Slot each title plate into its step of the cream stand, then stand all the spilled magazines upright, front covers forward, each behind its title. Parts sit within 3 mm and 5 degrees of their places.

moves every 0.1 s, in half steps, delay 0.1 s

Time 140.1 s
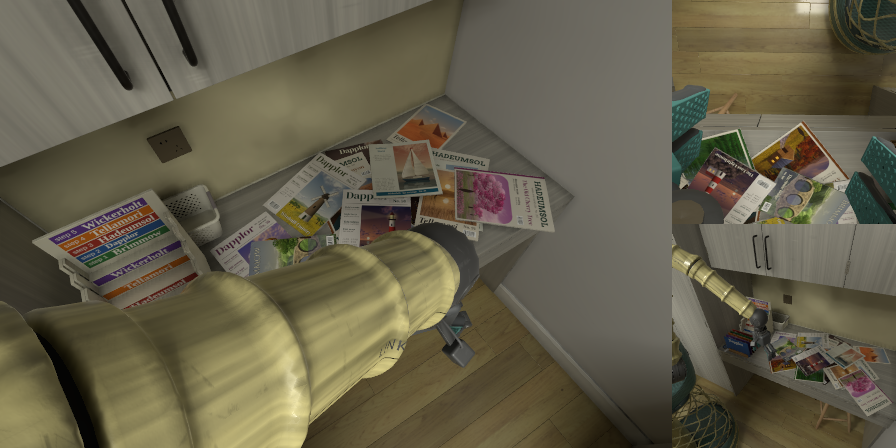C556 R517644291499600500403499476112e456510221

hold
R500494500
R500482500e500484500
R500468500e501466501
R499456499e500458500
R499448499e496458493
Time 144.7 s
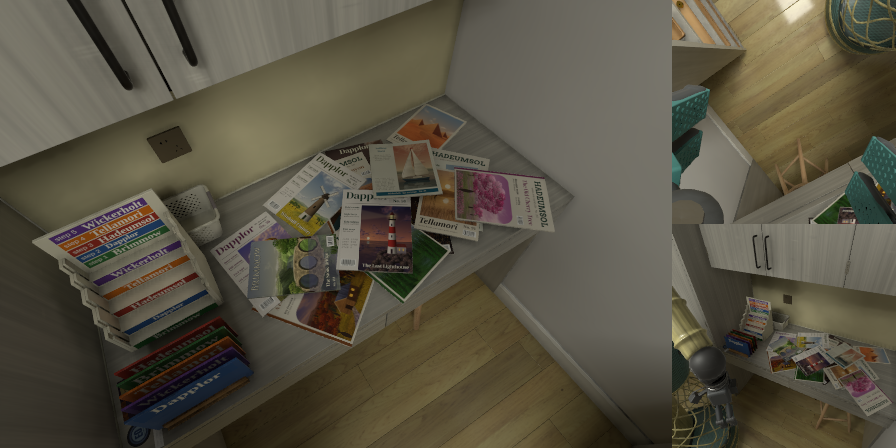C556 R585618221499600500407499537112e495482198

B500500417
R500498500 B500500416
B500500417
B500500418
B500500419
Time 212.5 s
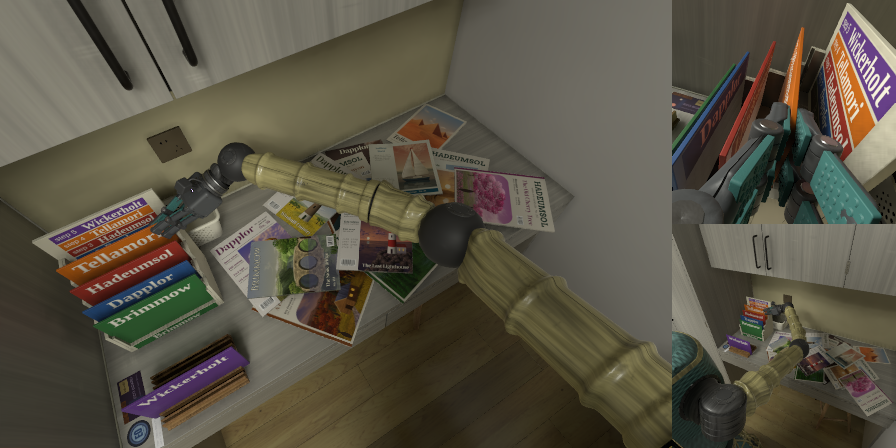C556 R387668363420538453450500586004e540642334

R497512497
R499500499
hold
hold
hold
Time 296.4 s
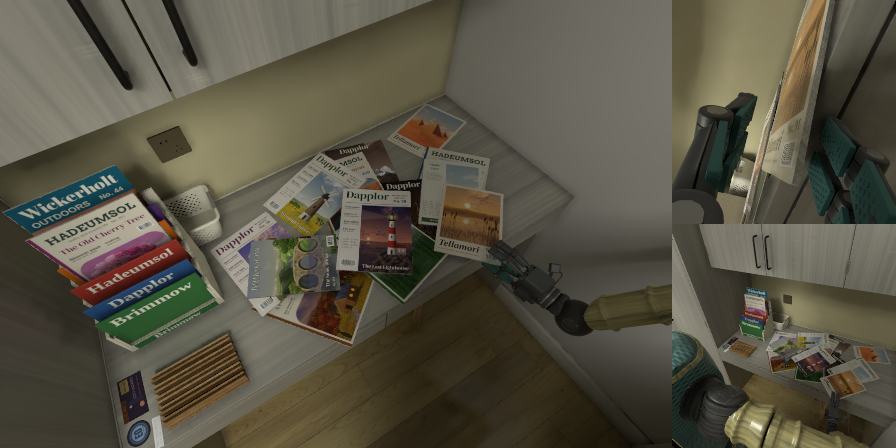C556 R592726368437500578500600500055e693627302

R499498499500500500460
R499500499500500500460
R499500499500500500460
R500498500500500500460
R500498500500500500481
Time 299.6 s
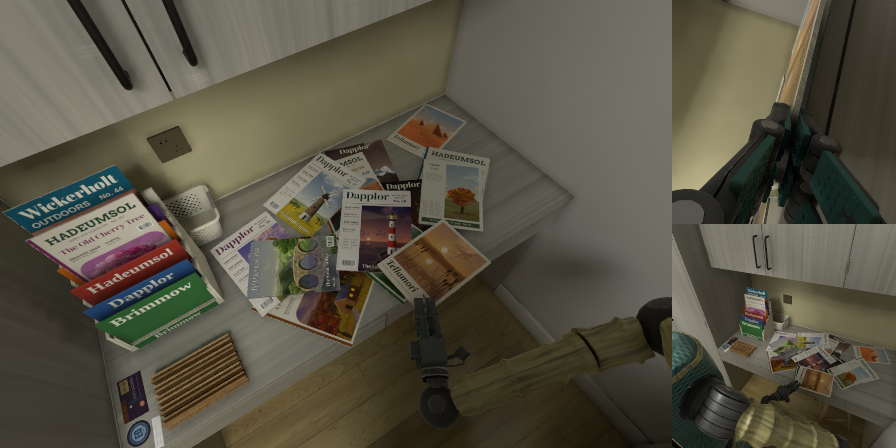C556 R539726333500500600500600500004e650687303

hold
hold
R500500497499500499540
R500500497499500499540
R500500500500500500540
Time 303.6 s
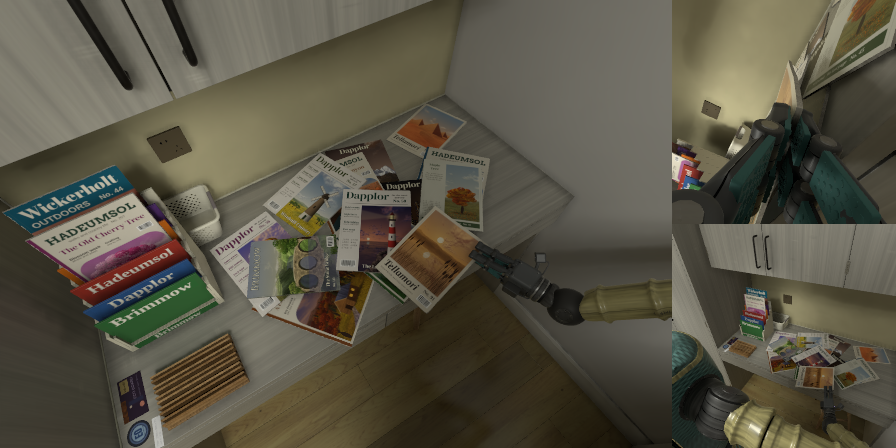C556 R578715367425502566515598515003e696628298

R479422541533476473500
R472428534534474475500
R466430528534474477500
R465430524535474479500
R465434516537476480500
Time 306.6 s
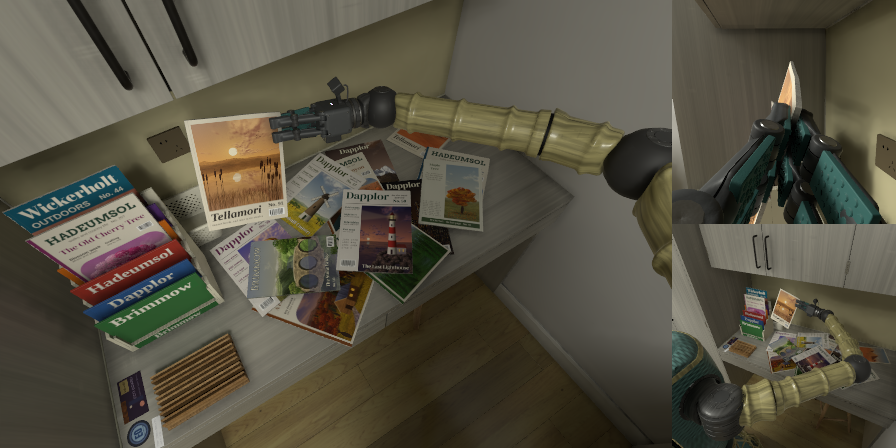C556 R458624393407489464462530588003e616618349

R417442524533484504500
R429450520528486503500
R449464514520490503500
R467476510514496503500
R486488506
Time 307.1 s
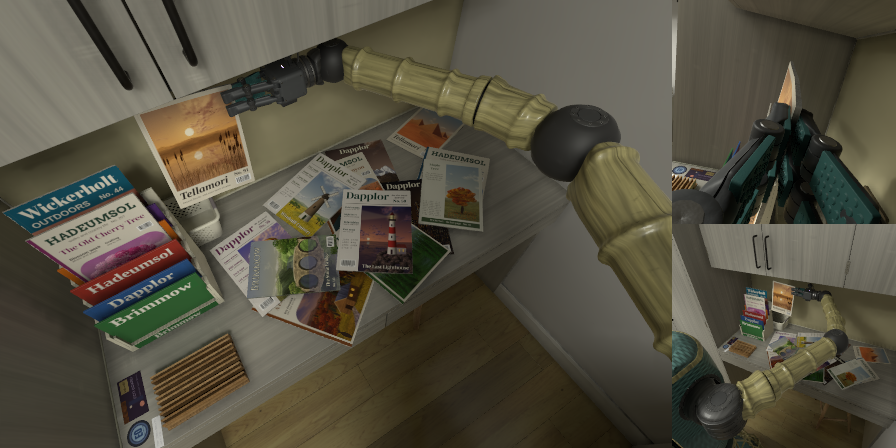C556 R439611398414499449449506586003e583607352

R499496501501500501500
R501500499
hold
R497498497499500501500
hold
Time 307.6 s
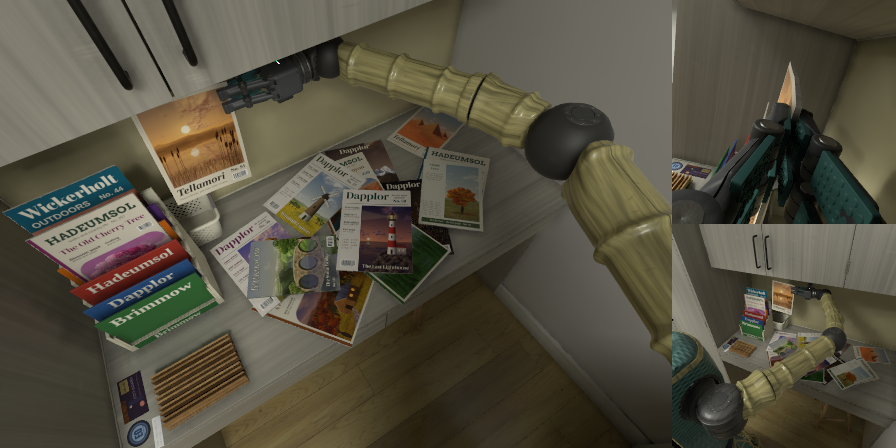C556 R437610399414500449449504586003e580606351

R501508499
R501526499499502501500
R492530494497502503500
R477518486
R467506479e484512496
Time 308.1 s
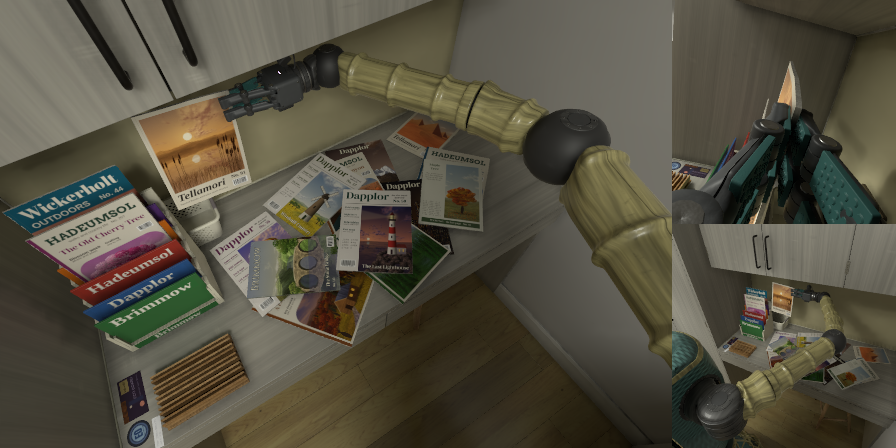C556 R436615398413498450450505586003e580608351

R465500476e480508497
R466498477e480504497
R470498482e483502497
R470500482e484502496
R467500479e482506496
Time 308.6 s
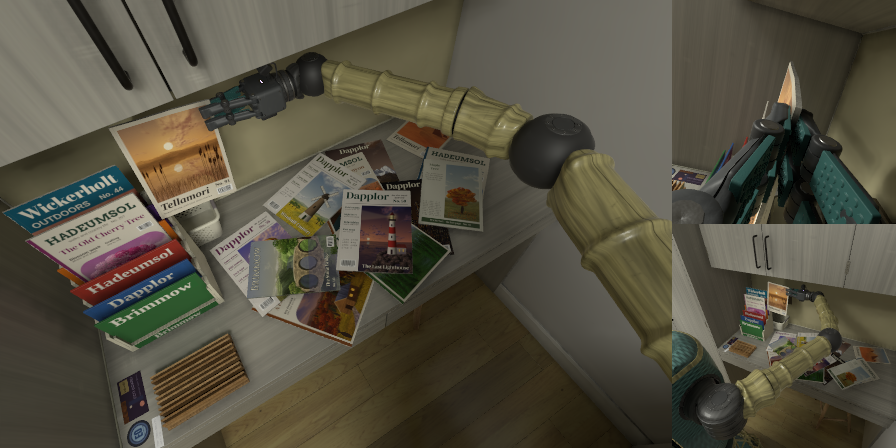C556 R427616393413498450450505586003e575610351

R460498472
R452496466
R443494460
R439492459497502503500
R434488456497502506500
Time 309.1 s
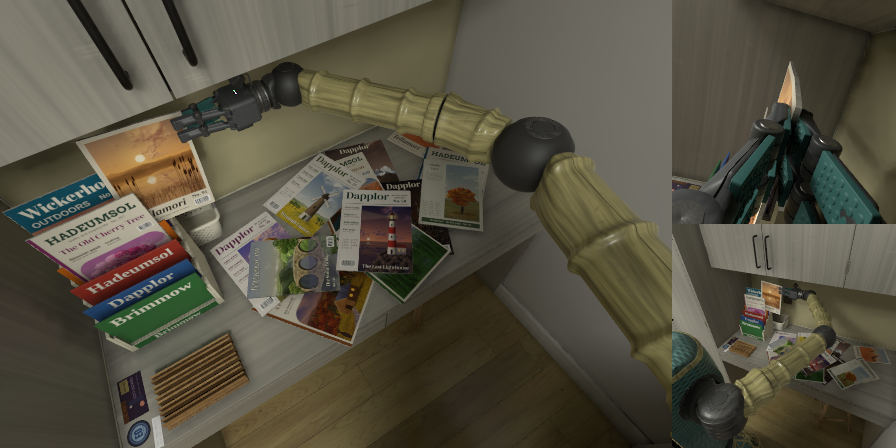C556 R415615384413498450450505586003e567610349

R429484455496500507500e449514486
R429482455494500508500e445518484
R434484459494500508500e446516483
R445486467e453510484
R458494472e467504487
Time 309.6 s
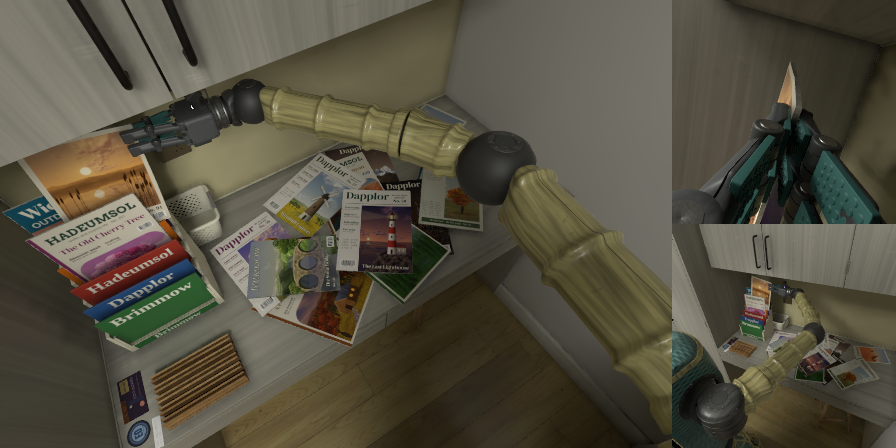C556 R396612373414491450450505586003e553612346

R475496483
R490498493
hold
hold
R500498500
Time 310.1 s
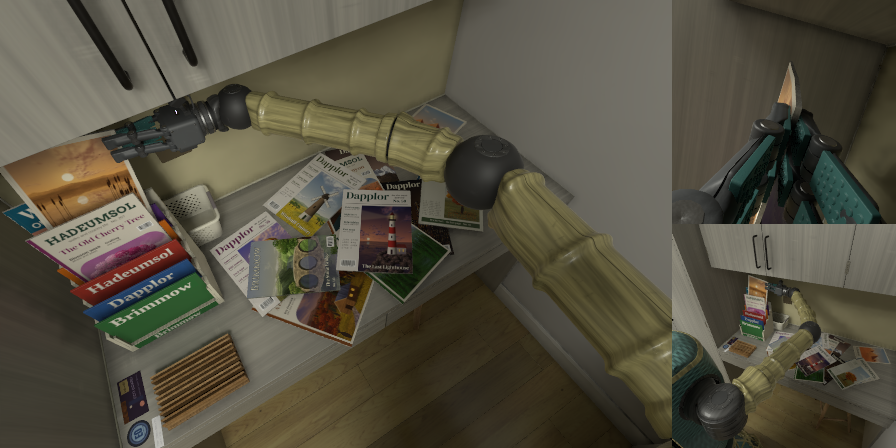C556 R391611370414491451450505586003e548612344

R497504503500498503500
R493514510500496503500
R492528511500494503500
R496540507
R499546499
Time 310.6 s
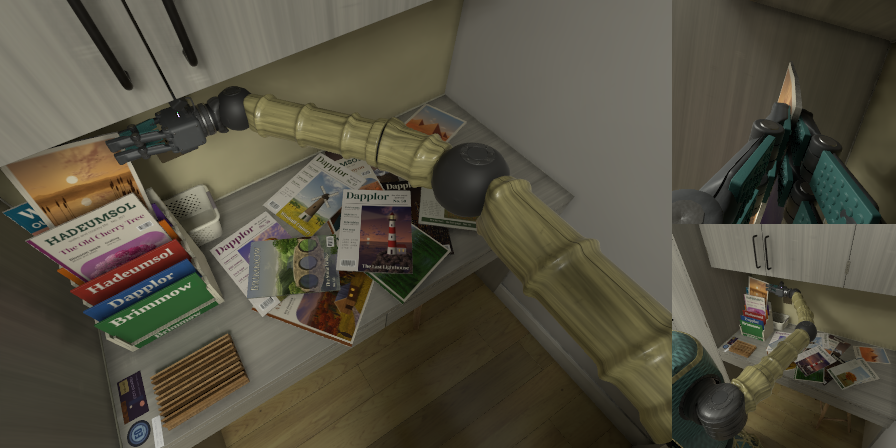C556 R390616372415491448447504585003e543614342

R501544499
R501542499
R500544497
R500542497
R500538497
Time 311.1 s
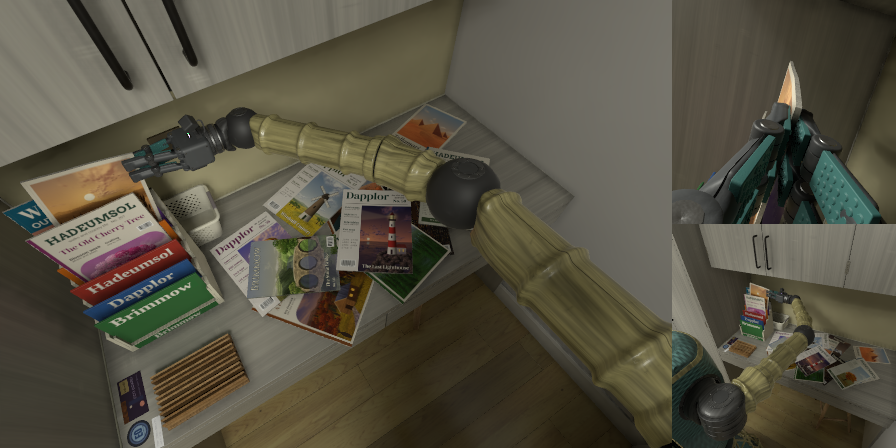C556 R390628372415490448447504585003e542620340

R497538494500500500500e490524493
R493540493501500499500e493520490
R493536493503500497500e490516493
R494530494e490512493
R496518496500500497500e494510494
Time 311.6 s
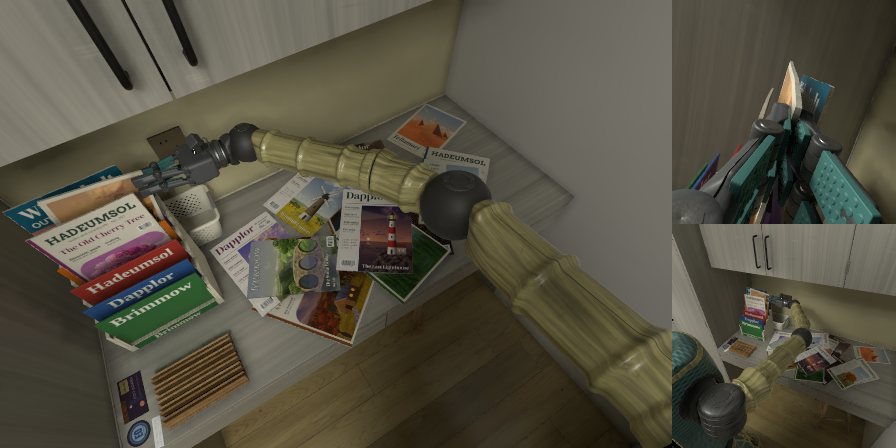C556 R389639370415493448447503585003e539625338

R497508497
hold
R501498499
hold
R500500500
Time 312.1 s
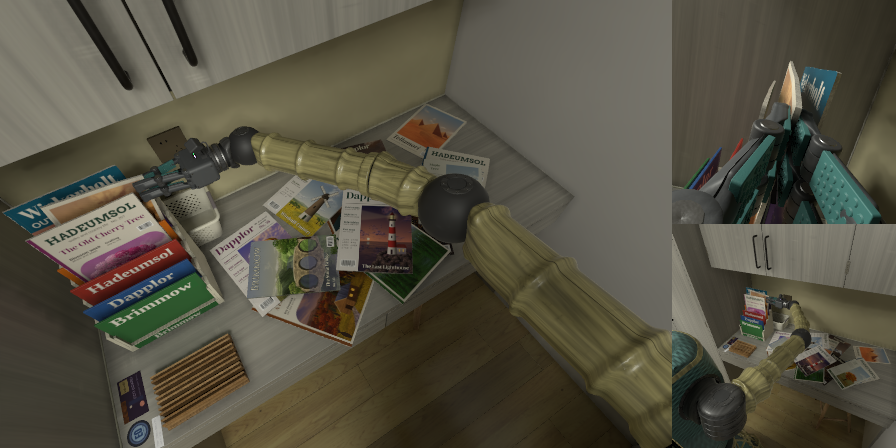C556 R388641370415494448447504585003e539627338

R500504500
R500508500
R500510500
R500510497
R500510497
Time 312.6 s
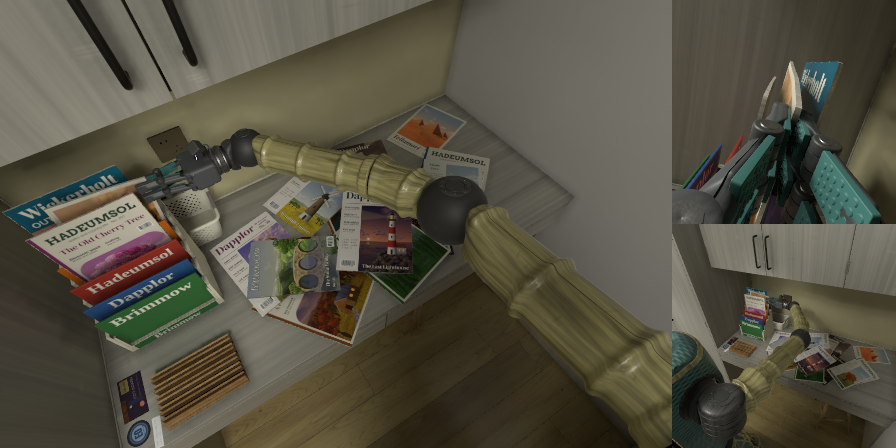C556 R388643370415494448447504585003e538628337

R499510499
R500510500
R500498500
R499498499
hold
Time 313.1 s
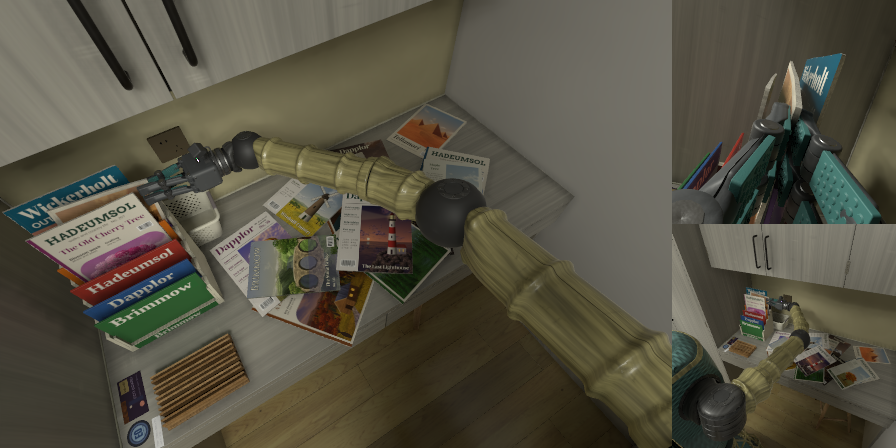C556 R388644370415494448447504585003e538628337

hold
hold
hold
R501500499500500500514
hold
hold
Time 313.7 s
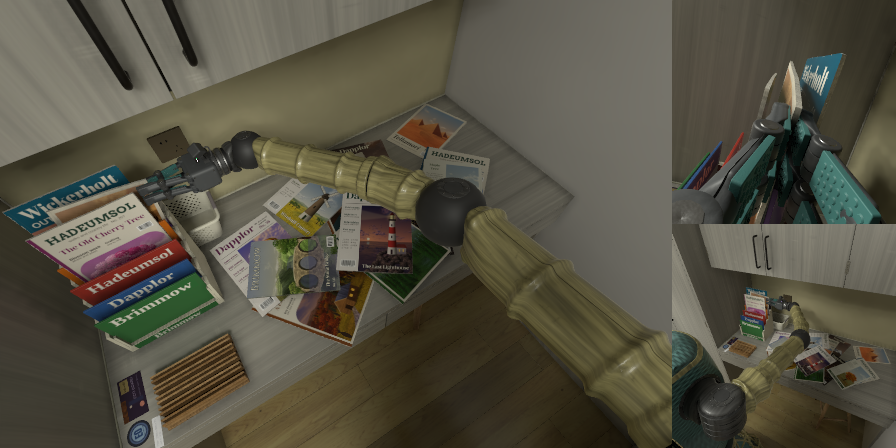C556 R388644370415494448447504585006e538628337

hold
R500500500
R513500507503500497500
R530500518506500492537
R548498531508500486500
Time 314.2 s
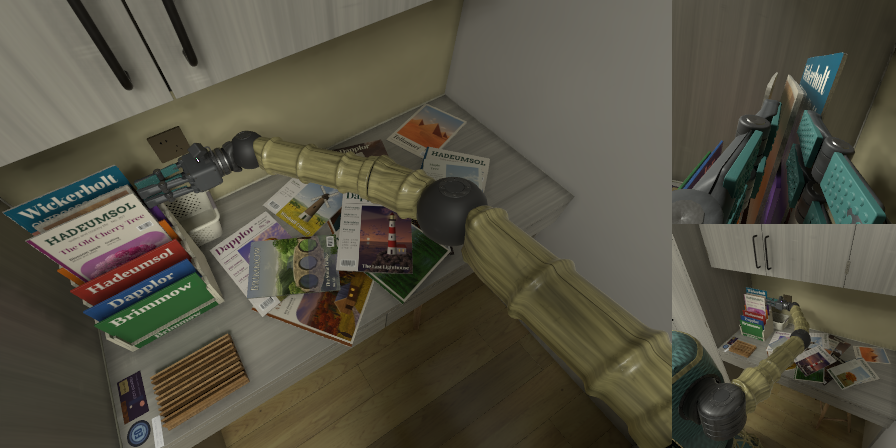C556 R389645370415495448447504585018e539628338

R558500535511500483500
R558502535510500482500
R552500533510500482500
R541500524508498486500
R528500517507498490500e518484507
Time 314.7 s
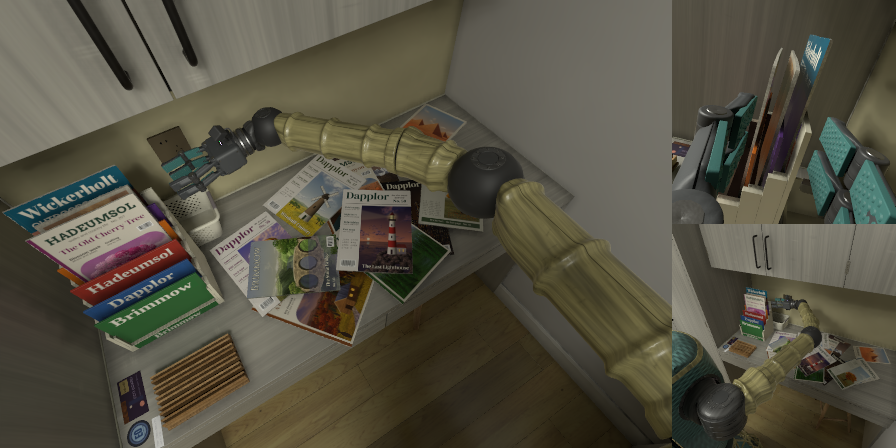C556 R404645379415513448448504586055e552617344

R514500508503500494500
hold
hold
hold
R520500503494504500460
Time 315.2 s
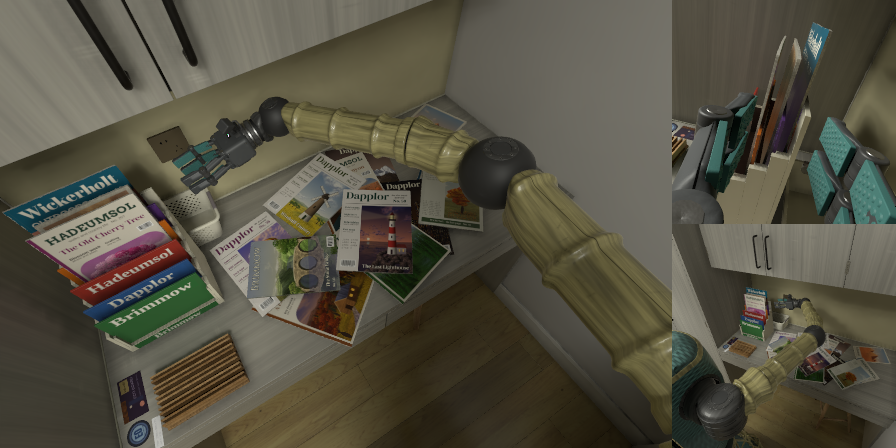C556 R408645382416518448448504585055e555615346

R544502507489510500460
R572504513483516500460
R592506516479520501460
R607506517473524501482e646524516
R613506517470526501500
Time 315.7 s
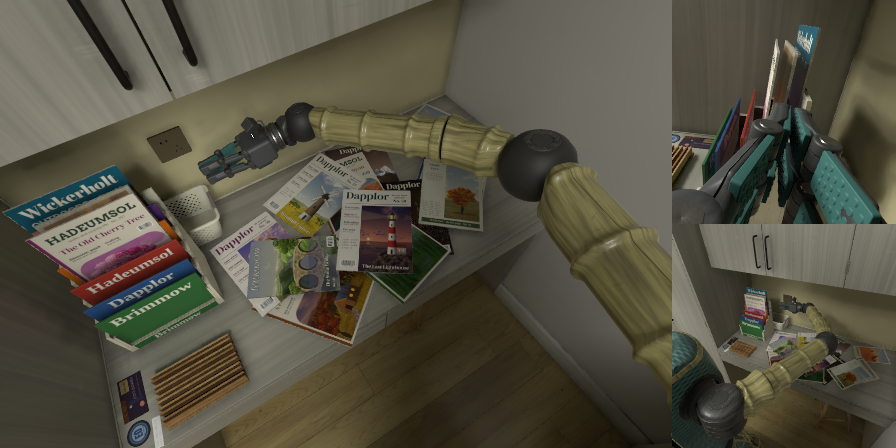C556 R422646384411513457459515590000e575617350

R617510518470526501500
R617508518470524501500
R617510518470524501500e633524480
R617508518470526501500
R617512518469526500500
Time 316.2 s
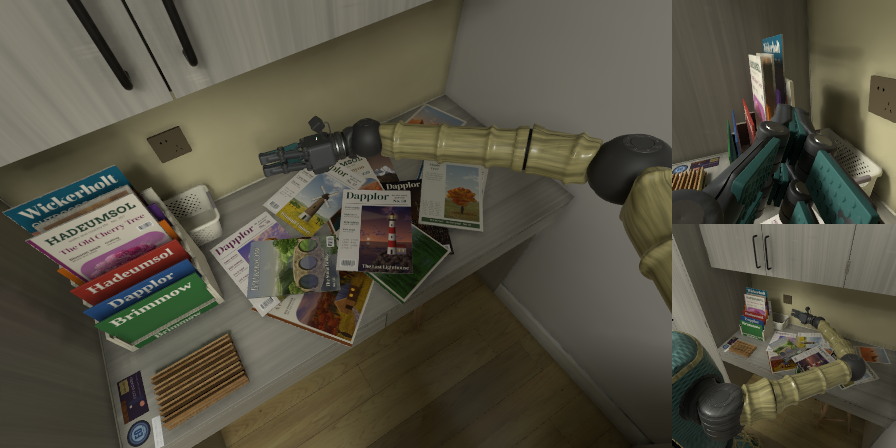C556 R454648390402503478481540590000e615622349

R616518517469524497500
R612530513467524490500
R607538511467524484500e598476465
R600548510465520479500e581458470
R589560507465516473500e555436482
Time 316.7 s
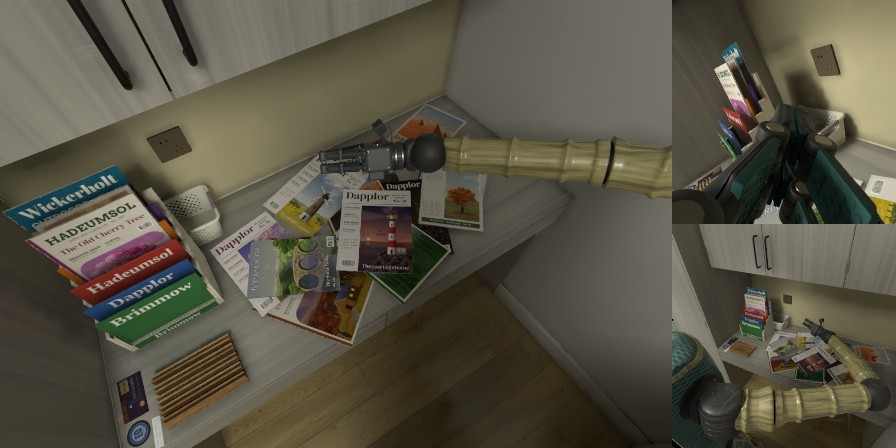C556 R485655394400507502506566575000e646621339

R569566501469512469500e531426492
R549566496473506467500
R537568494475502466500
R525570494476500465500
R521572493476498462500
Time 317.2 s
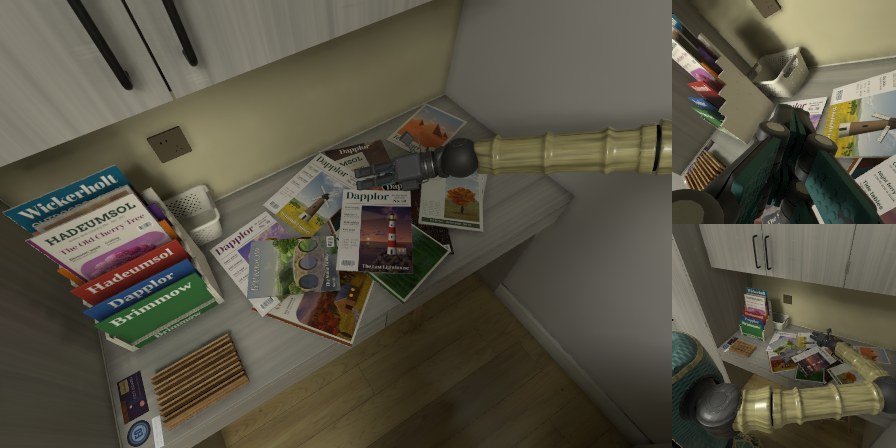C556 R504673394406535506533579551000e653602338

R518578490476496459500e414406530
R518582490475494458500e395416531
R518584490473494456500e380424530
R516582490476494456500e368436527
R511576492480494463500e367454523
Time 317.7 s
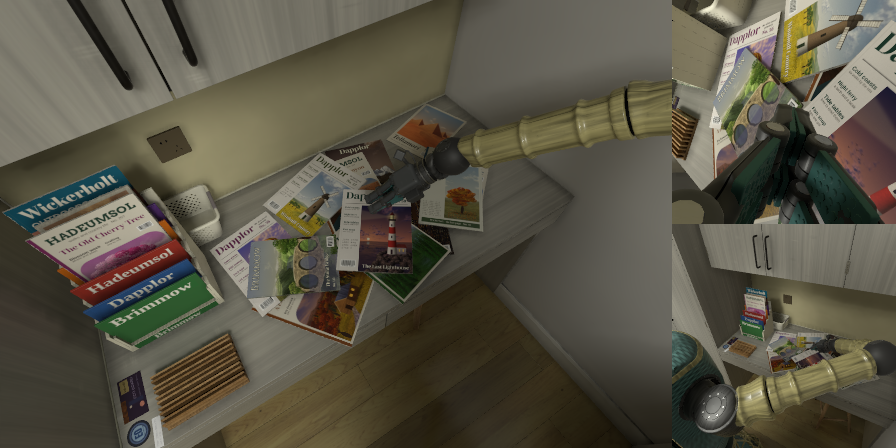C556 R510695392425565491559573534000e631581345

R508566494484496470500e376468517
R506558494490496482500e402490513
R501550496496498490500e434508510
R501544499
R499532499500500497500
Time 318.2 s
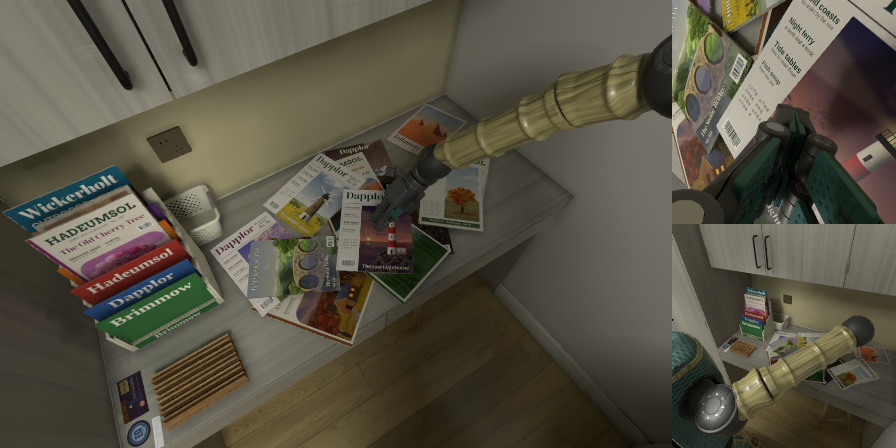C556 R513713390441578480573563527000e604576349

R497514500
hold
hold
hold
R501502499
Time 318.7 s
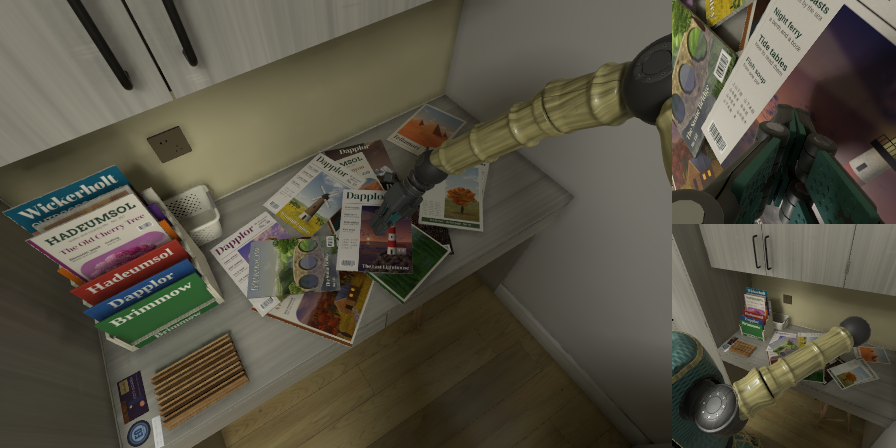C556 R513717390442579480574562527000e602579350

R501506499
R499508499
R499510499
R500510500
R501510499
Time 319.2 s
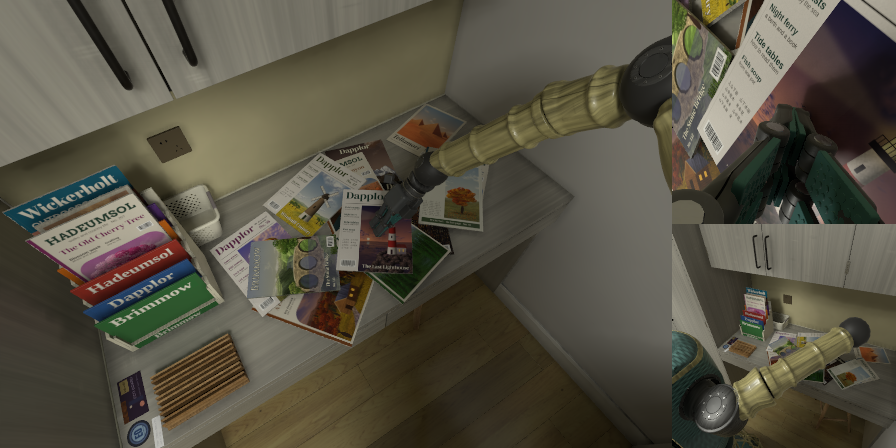C556 R513719390442579480574562527000e602580350

R500510497
R500510497
R499498499
hold
hold
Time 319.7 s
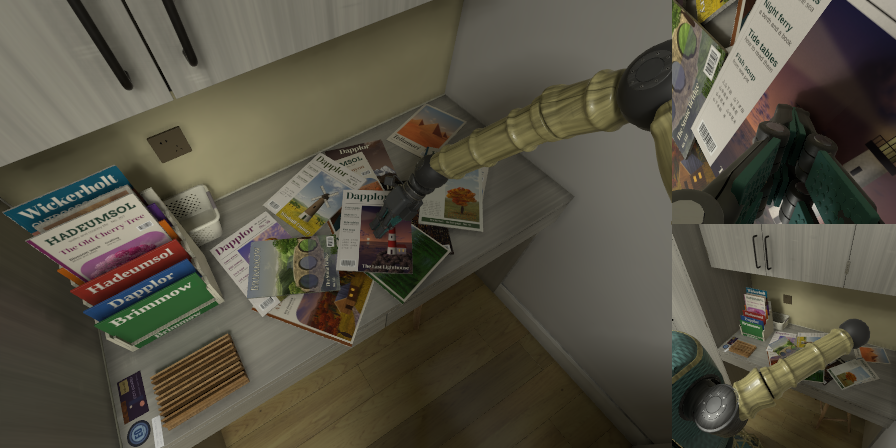C556 R513721390442579480574562527000e602582350

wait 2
R500500500
hold
R500506500
R500510500
R500510500
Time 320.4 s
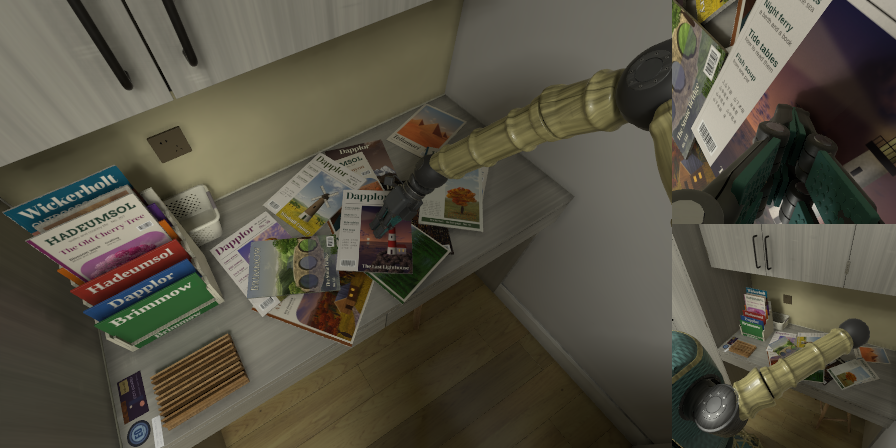C556 R513721390442579480574562527000e602582350

R503508497
R513506487
R524508476
R528508469
R531506469
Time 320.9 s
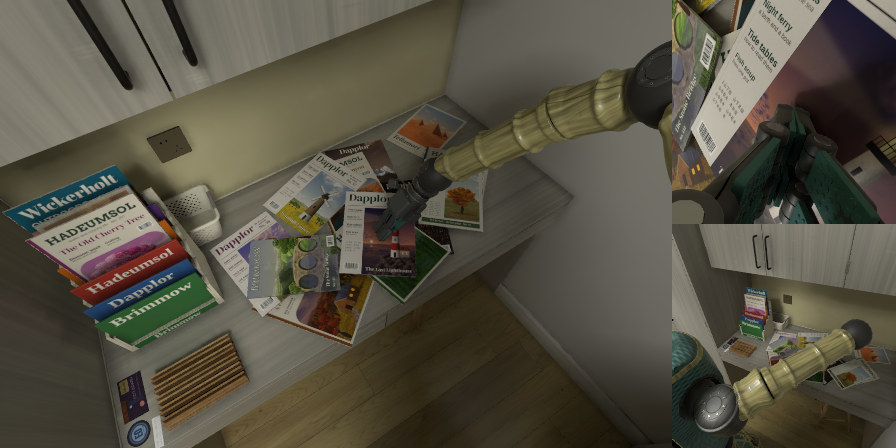C556 R516721387441578480574562527000e604581350

R530506470
R528506469
R528506469
R528506472
R527506473
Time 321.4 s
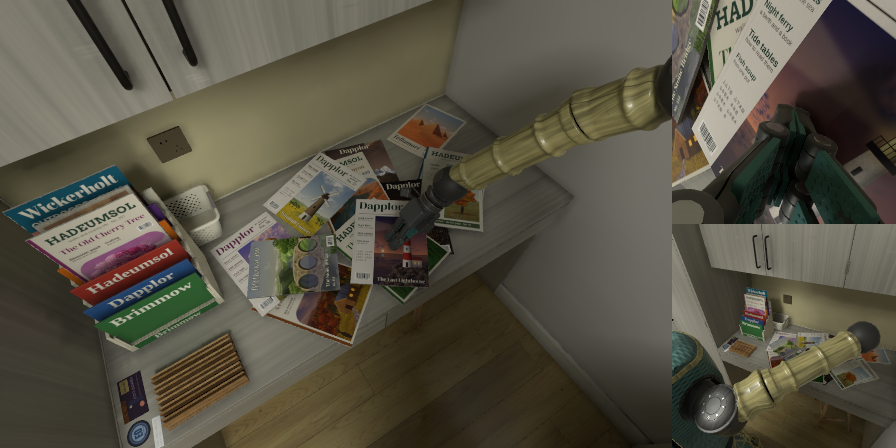C556 R523722379441578480574562527000e612579349

R523506477
R513506484
hold
hold
hold
R500506497
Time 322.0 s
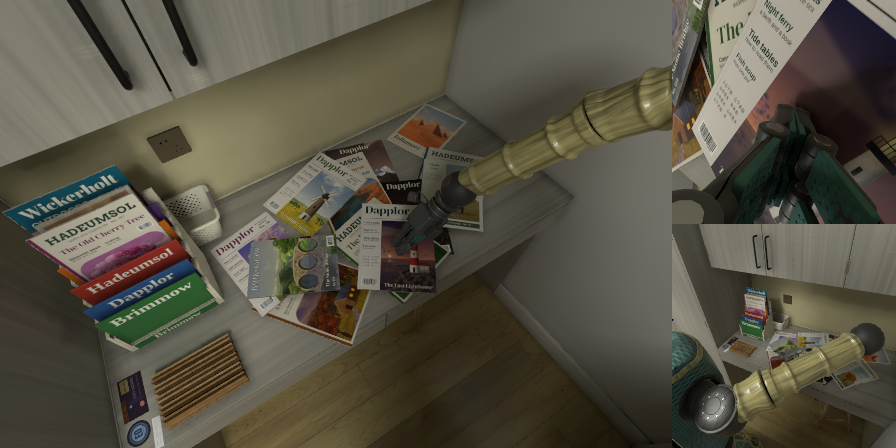C556 R527722376441578480574562527000e616577348

R500510497
hold
R500508497
R506506489
R511506477
R517508469
R520506466
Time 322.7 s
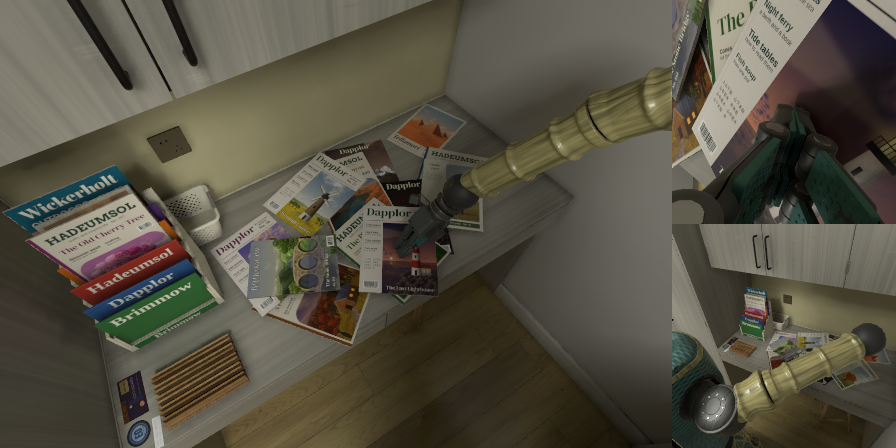C556 R528722373441578480574562527000e618577347

R520506466
R518506467
R518506465
R518506465
R517504469
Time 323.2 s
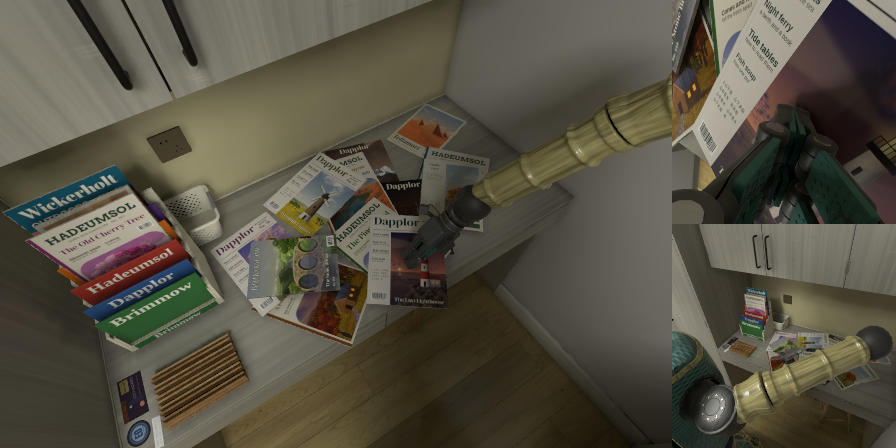C556 R533722364441579480574562527000e623575346

R514504472
R511504480
R506504489
hold
hold
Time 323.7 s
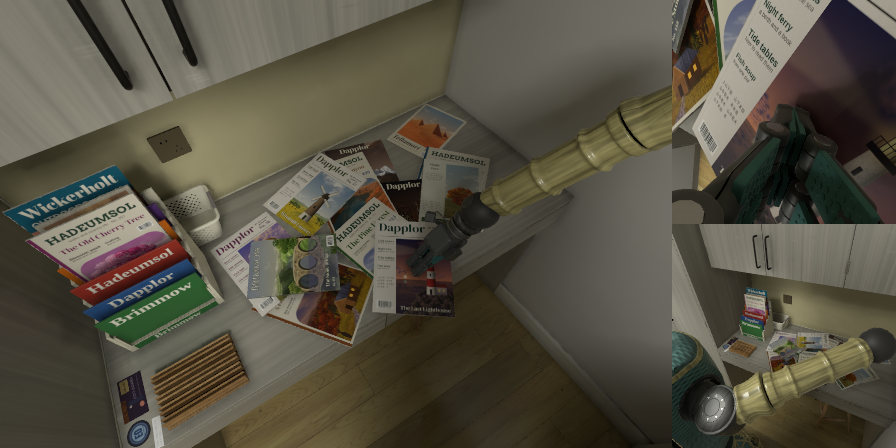C556 R536722360441579480574562527000e627575345

R500482497
R506460494497502503540
R521458482497508514540e574492475
R541472465496514527540e623528462
R552488456494518534540e644560452
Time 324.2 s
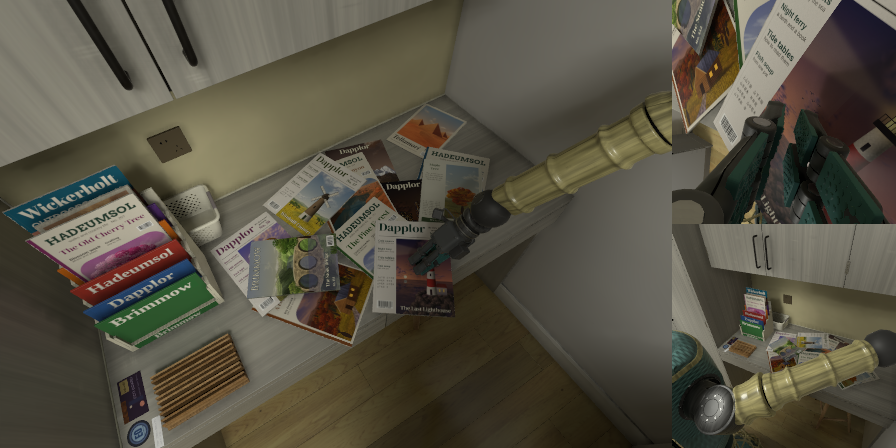C556 R539716357435574482570567523024e634572342

R554500458494518534519e646576442
R554504455494520534500e637584434
R557502449493522538500e630584424
R561500448493522541500e620584417
R562504449494522542500
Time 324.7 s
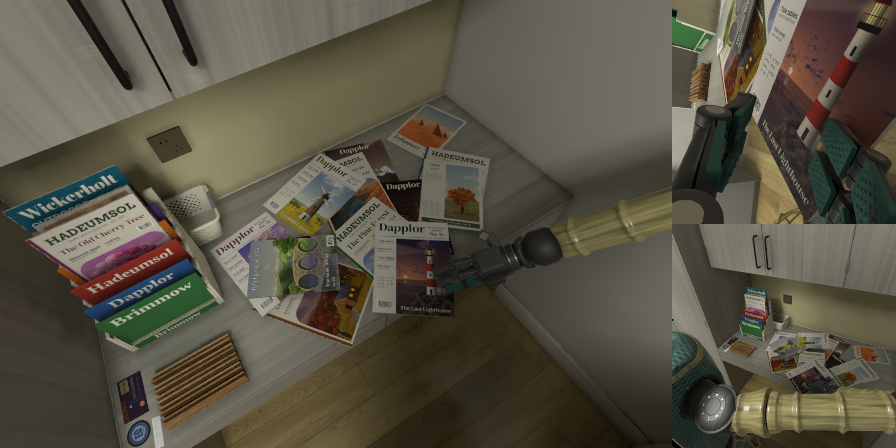C556 R554715344412547493547588507056e671591325

R558510453496520541500e575572431
R547524462496516541500
R531536475497510540500e465546533
R511550486499506535500e417544575
R486552497501502530500e394552586
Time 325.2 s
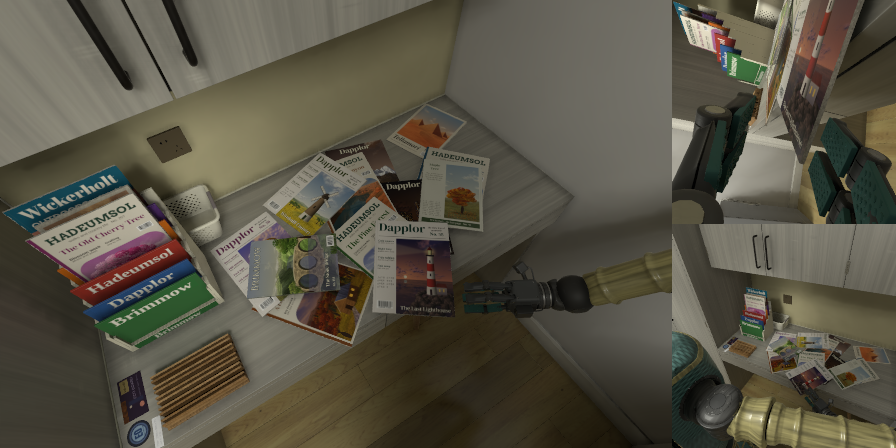C556 R568721335401512506512599499056e684608315

R462538499501500518500e412546565
R449516500500500508500
R452504500
R462500501500500500460
R477500500499500499460
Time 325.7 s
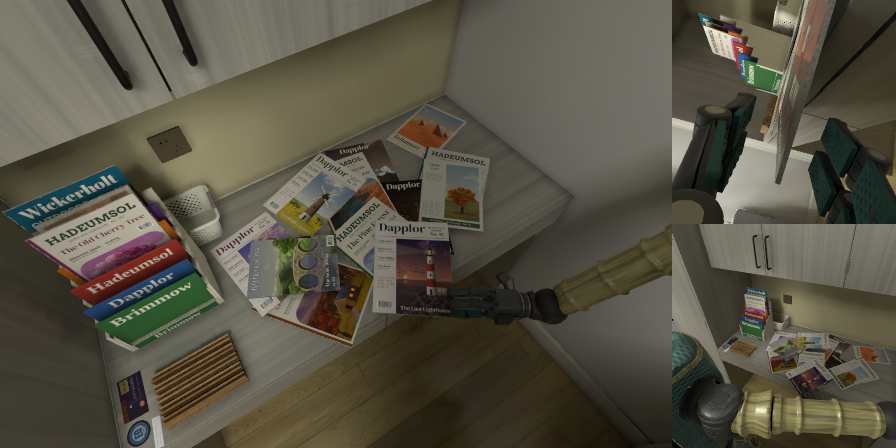C556 R558727335400500507500600500056e666618329

R493500499499500499460
R499498499501500499464
hold
R499500499
hold
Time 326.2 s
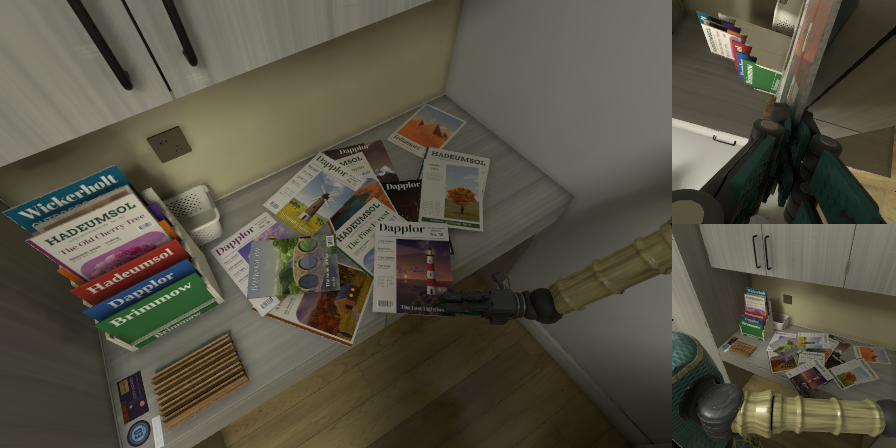C556 R556727336400500507500600501003e664618330

hold
hold
R499478499500498503500
R499456499504500507500
R494440497510504510500
R490434493513510513500
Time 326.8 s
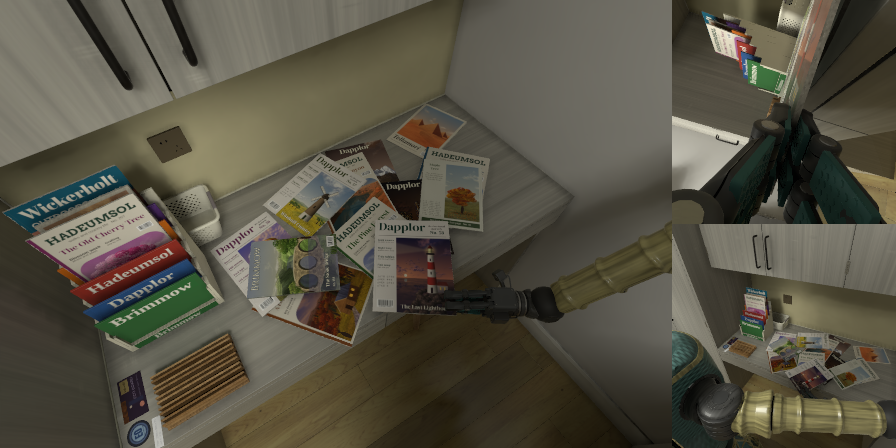C556 R556723335400499507499600502003e667616329

R477454483510522510500
R465478473506534506500
R456494467503540503500
R452500469501542501500
R449504472500544500500
